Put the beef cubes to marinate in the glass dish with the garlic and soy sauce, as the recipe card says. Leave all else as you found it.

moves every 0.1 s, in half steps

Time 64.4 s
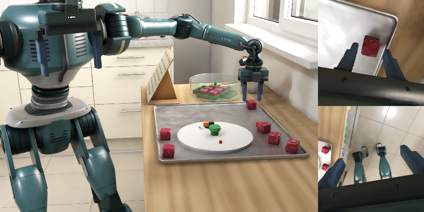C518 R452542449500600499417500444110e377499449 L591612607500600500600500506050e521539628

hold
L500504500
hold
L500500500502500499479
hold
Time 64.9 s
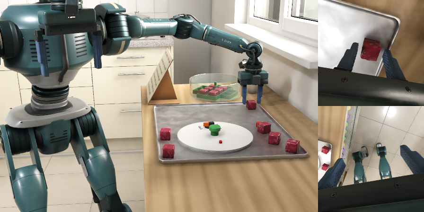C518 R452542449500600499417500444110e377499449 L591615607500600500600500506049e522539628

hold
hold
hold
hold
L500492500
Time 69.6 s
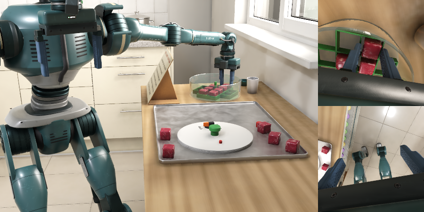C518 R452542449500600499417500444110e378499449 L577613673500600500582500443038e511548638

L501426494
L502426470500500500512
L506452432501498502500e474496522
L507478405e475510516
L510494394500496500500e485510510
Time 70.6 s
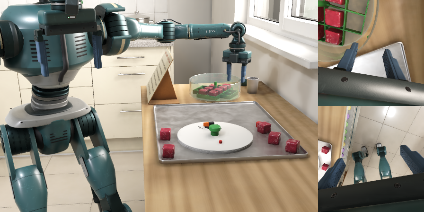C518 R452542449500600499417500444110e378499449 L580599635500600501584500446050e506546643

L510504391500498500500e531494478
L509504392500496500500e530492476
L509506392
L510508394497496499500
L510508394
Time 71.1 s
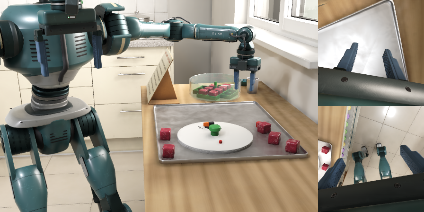C518 R452542449500600499417500444110e377499449 L582601603500600501586500449050e515542635

L509508392500498500500
L509508392500498500500
L509508392500496500500
L509508392
L509508392498496501500
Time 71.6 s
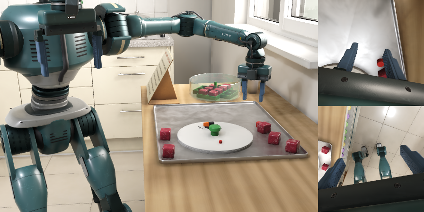C518 R452542449500600499417500444110e377499449 L584603575500600501587501451050e527535621

L509508392
L510506391499498498500e534474413
L510508391499498498500e533478407
L510506391499496498500
L507510393500496500500
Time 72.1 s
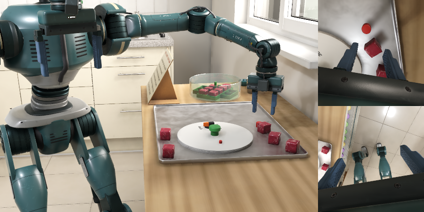C518 R452542449500600499417500444110e377499449 L587605546500600501589500454050e536530597

L507508393
L508508397500498500500
L506506413
L506504439500498500500
L504502466
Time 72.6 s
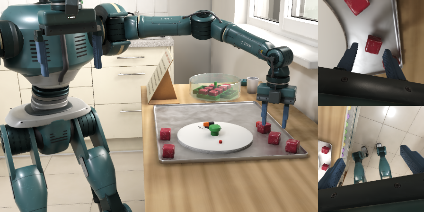C518 R452542449500600499417500444110e377499449 L588607522500600501590501456050e537532573

L501502487
L501500497497500499500
hold
hold
hold
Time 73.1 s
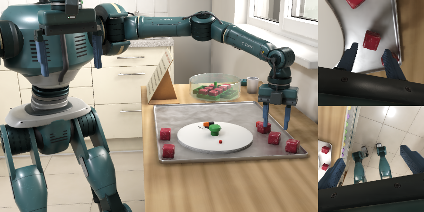C518 R452542449500600499417500444110e377499449 L589607520500600500590500456050e537532571

L502514503500506500500
L504530509502510499500
L503540508502508499500
L502538503
L500524500
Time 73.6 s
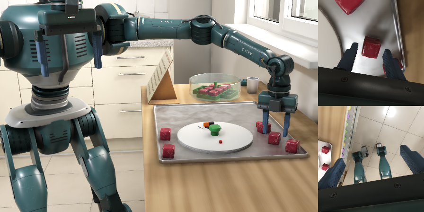C518 R452542449500600499417500444110e377499449 L589614522500600501587500452050e537536570

hold
hold
L500500500500500500478
hold
hold
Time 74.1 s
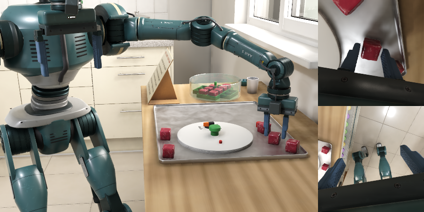C518 R452542449500600499417500444110e377499449 L589615522500600501587500452043e537537570

hold
hold
hold
L500496500
L500482500
L501462502
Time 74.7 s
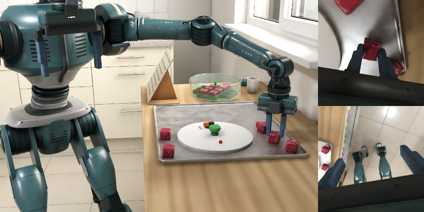C518 R452542449500600499417500444110e377499449 L589614522500600501587500452029e537536570

L499432503
L498408511
L494414539e499450558
L490438576500502500500
L487468601
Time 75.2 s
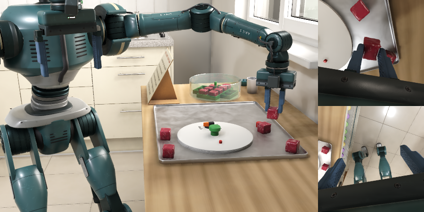C518 R452542449500600499417500444110e378500449 L589596527501600500587500451029e537526583

L485488610501502502500
L483500613501502502500
L483502613
L484500615500502500500
L483500613
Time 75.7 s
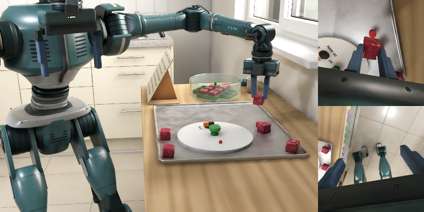C518 R452542449500600499417500444110e378499449 L584594559500600500586500450029e531531612

L483500613500502500500
L483500613501502502500
L484500615501502502500
L485500612e447546558
L483502613500502500500e447548551
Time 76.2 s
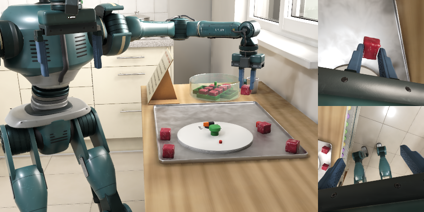C518 R452542449500600499417500444110e377499449 L580594586500600500586500448029e518542632

L482502612500504500500e448538545
L483500613e451528539
L483498613503502501500e452524533
L485500612e455518529
L483502613500502500500e457502530
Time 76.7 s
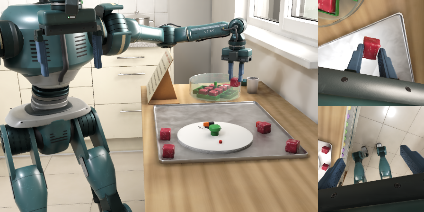C518 R452542449500600499417500444110e377499449 L576593616500600500584500446029e505551642

L483500613500502500500e462486529
L485500612e468486523
L485500612500502500500e475494516
L485500612500504500500e482494512
L483500613e482492509
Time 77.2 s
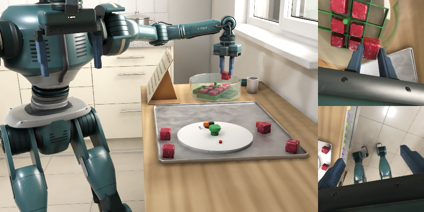C518 R452542449500600499417500444110e377499449 L572594646500600499583500445029e497548648

L484500611e494486506
L484500611502502499500e501486502
L485500602e513482499
L489500579e516484495
L493500552
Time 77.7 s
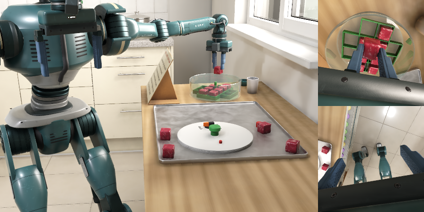C518 R452542449500600499417500444110e377499449 L567593676500600499582500443029e498544648

L497500525
hold
hold
hold
L500512500501502502500
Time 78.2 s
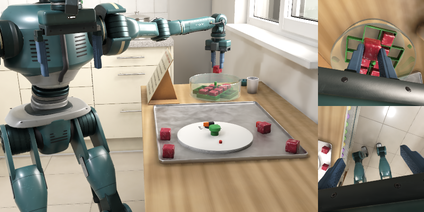C518 R452542449500600499417500444110e377499449 L567593680500600500582500443029e499544648

L502528499
L502552499500502500500
L502570499
L500574500
L502566499
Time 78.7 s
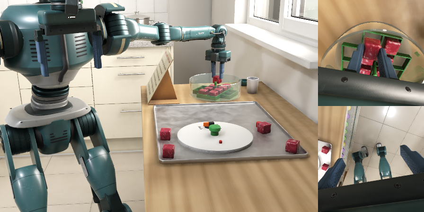C518 R452542449500600499417500444110e377499449 L567607679500600500581501442029e500549646

L500548500
L500528500e503518493
hold
hold
L500500500
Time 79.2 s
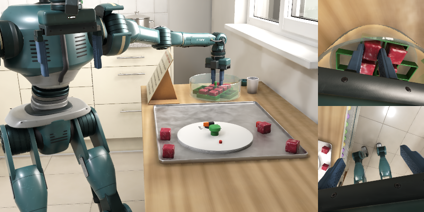C518 R452542449500600499417500444110e377499449 L567614679500600500581500442029e501552645

hold
L500500500500502500509
hold
hold
hold
L500498500
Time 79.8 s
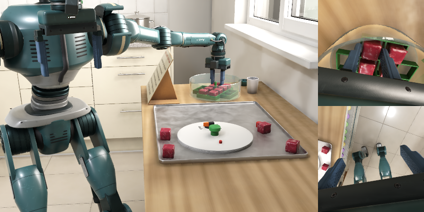C518 R452542449500600499417500444110e378499449 L567614679500600500581500441038e501552645

L500482500
L499462498500498500512
L501434490
L505418478498494501500
L510438441498484501500e485492510
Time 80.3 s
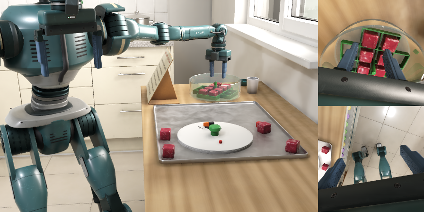C518 R452542449500600499417500444110e378499449 L567604678500600500582500442050e499547647

L516472406497476502500e486512504
L520494387496472500500e493522500
L520500384495470503500e503516493
L519500383495468503500e512514490
L519500383495470503500e517514486
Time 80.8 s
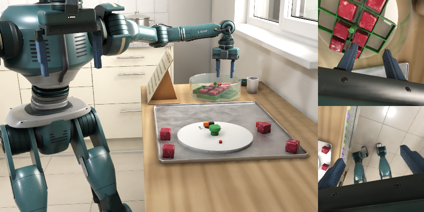C518 R452542449500600499417500444110e378499449 L572599650499600497594500465050e498551647

L520502384496470500500e521514484
L522502386496470500500e524508482
L522502386496470500500e529504479
L520504384494468499500e532498479
L520504384494468499500e534498476
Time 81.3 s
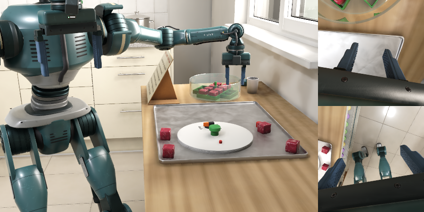C518 R452542449500600499417500444110e378499449 L577599619500600494600499492050e505552642

L520506384494470499500
L522506386494470499500
L522508386494470499500
L522506386494470499500
L522506386496470498500
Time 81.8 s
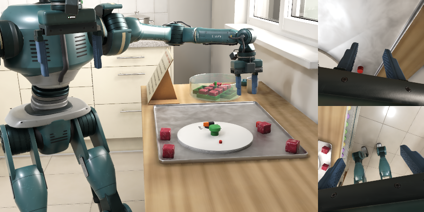C518 R452542449500600499417500444110e377499449 L582601592503599490599499517050e516546633

L522506386496468498500
L522506386495468496500
L522508386493470497500
Re500500500 L522508386494470499500e546460420
L522506386496470498500e543472412
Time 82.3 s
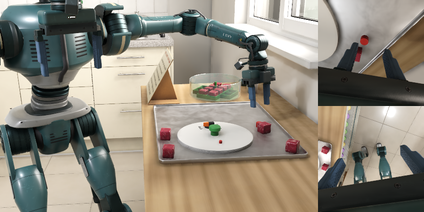C518 R452542449500600499417500444110e378499449 L587603562508599488590498543050e529533616

L519510383496470498500e537484410
L522506383493470497500e532488403
L522508386494470499500e525488395
L523506388496470498500
L520506387496470498500
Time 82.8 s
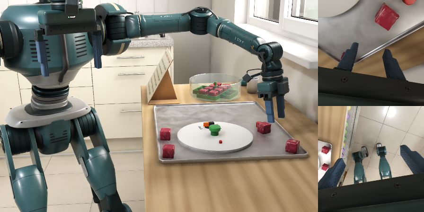C518 R452542449500600499417500444110e377499449 L593605531513598487575499566050e537530589

L519506390496470498500
L520506394496472498500
L514504419496480498500
L508504447496486498500
L506500477
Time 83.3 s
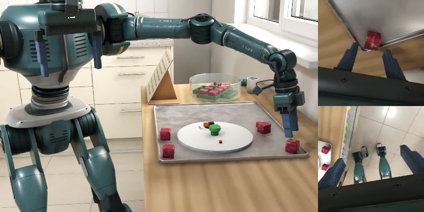C518 R452542449500600499417500444110e377499449 L597607505518598488556500583050e536534563

L502500492
hold
hold
L505514508502506499500
L508530512502512499500
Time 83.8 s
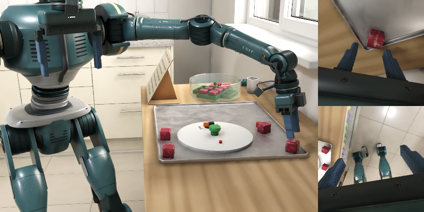C518 R452542449500600499417500444110e377499449 L598608504518598488557500582050e535535562

L507540510500510500500
L503538505
L500524500500502500500
hold
hold
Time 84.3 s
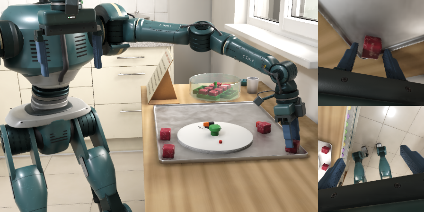C518 R452542449500600499417500444110e377499449 L598615506517598487561500579050e535540560

L501500502500500500479
hold
hold
hold
hold
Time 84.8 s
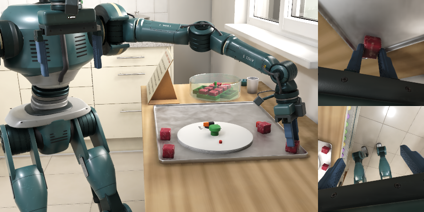C518 R452542449500600499417500444110e377499449 L598615506517598487561500579030e535540560

hold
L500496500
L500484500
L500464500
L499432503
L499410510
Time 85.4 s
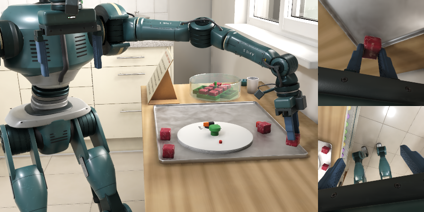C518 R452542449500600499417500444110e377499449 L598607506517598487561500579030e536535563

L495414537
L492434569
L491464596
L489488607
L487500613500498500500e490500614
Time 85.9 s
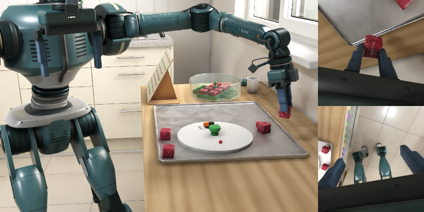C518 R452542449500600499417500444110e378499449 L596593525518598487561500579030e537527587

L487500613e481504610
L487500613
L488500610
L489502612
L487500613
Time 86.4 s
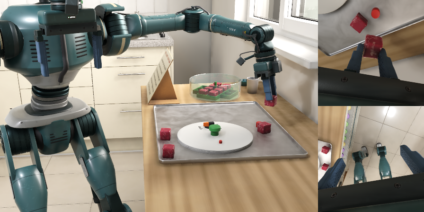C518 R452542449500600499417500444110e378500449 L594593551518597487560500580030e530532614

L487500613
L487500613501498502500
L489500612
L488500610e453542552
L485502612
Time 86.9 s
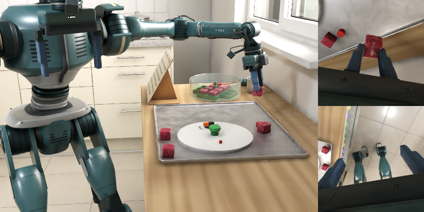C518 R452542449500600499417500444110e378499449 L591593581517598487560500580030e518543632

L482502609
L479502611
L475500609500498500500e446530538
L471500609e448526534
L467500607e447518532
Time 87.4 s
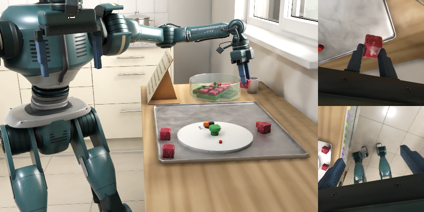C518 R452542449500600499417500444110e377499449 L584593613518598487559500581030e504551643

L463500605e447514529
L460500604e450514525
L462500603e452510522
L465500597e459506517
L474500574
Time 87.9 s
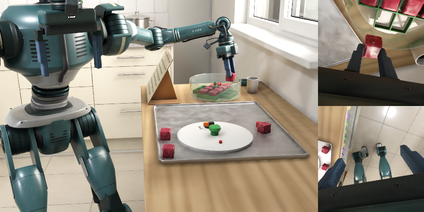C518 R452541449500600499417500444110e378499449 L575593640518598487559500581030e491554649

L483500547
L492500522
hold
L500500500
hold
L500500500
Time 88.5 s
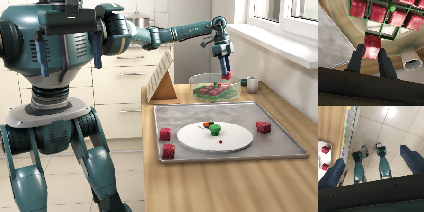C518 R452542449500600499417500444110e377499449 L572593647517598487559500581030e489553650

Le496484505
Le495466510
Le496454512
Le495454510
Le495456508
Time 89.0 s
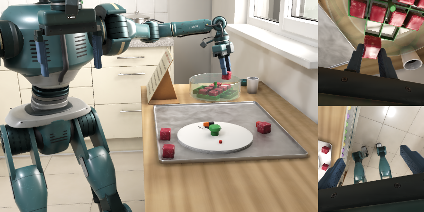C518 R452542449500600499417500444110e377499449 L572593647517598487559500581030e488545653

L502500499e499454506
Le498456504
hold
L500498500
hold
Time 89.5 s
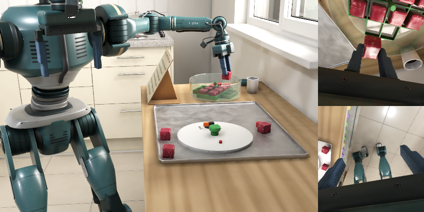C518 R452542449500600499417500444110e378500449 L572593647517598487559500581030e488537653

hold
hold
hold
L500512500500498500500
L503528501
L504552500500498500500
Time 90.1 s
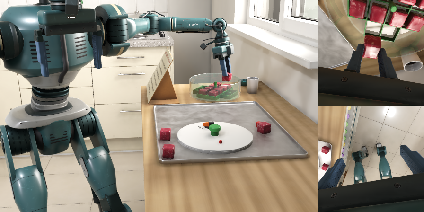C518 R452542449500600499417500444110e378500449 L573595647517598487558500581030e488538653

L506568498
L504572500502498499500
L502566499e504526495
L500548500
L500528500
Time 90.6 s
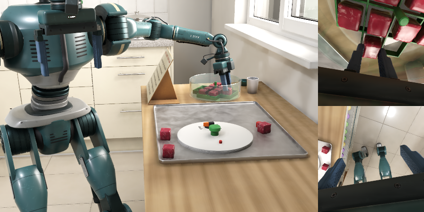C518 R452541449500600499417500444110e377499449 L573612646518598488557500582030e490543652

L500512500
hold
L500500500
hold
L500500500500500500508
hold
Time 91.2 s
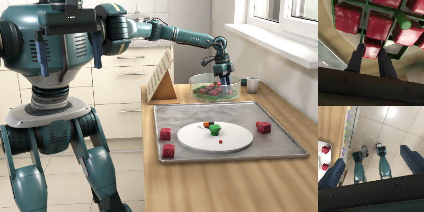C518 R452542449500600499417500444110e377499449 L573614646518598488557499582033e490544652

hold
hold
L500498500
L500484500
L500466500
L500440496
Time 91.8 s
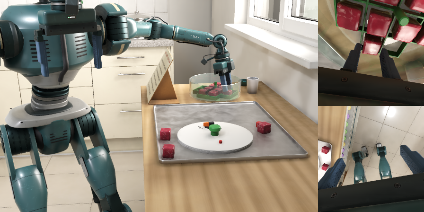C518 R452542449500600499417500444110e377499449 L574611646518598488557499582038e490542652

L500424486500502500513
L505438452501508502500e509478499
L512468419503514505500e522490490
L515492398504516507500e539498482
L515502395503518505500
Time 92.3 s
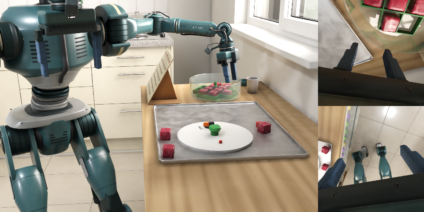C518 R452542449500600499417500444110e378499449 L575599634515598489563499578051e494538651

L513508394503518505500
L513510394505518504500
L513510394505516504500
L514510396505516504500e558498460
L514510396505518504500e558504453
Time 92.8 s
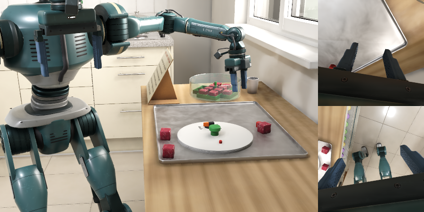C518 R452542449500600499417500444110e377499449 L578601606510599491574499567051e508536642

L515510395505518504500
L515508395505516504500
L514510396505516504500
L514510396504518502500
L514510396504518502500
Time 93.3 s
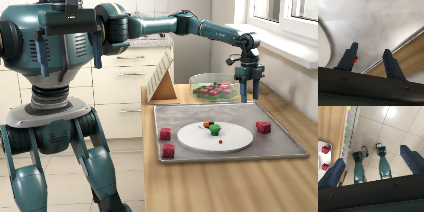C518 R452542449500600499417500444110e377499449 L582604576504600495585499553051e523535626

L514510396505518504500
L514510396505516504500
L513510399505516504500
L511508407504516502500
L509506430503512501500
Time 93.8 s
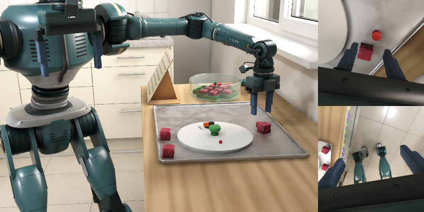C518 R452542449500600499417500444110e377499449 L586606549500600499592500539051e534536603

L507504455503508501500
L503502479
hold
hold
L501500502
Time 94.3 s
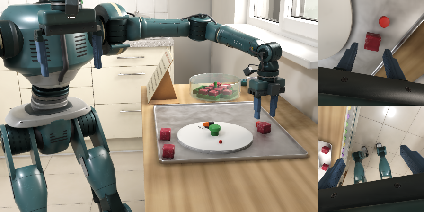C518 R452542449500600499417500444110e377499449 L586607543500600501593500536051e536537597

L501502502
L502516503500496500500
L502532506498492501500
L502540506498492501500
L502536503
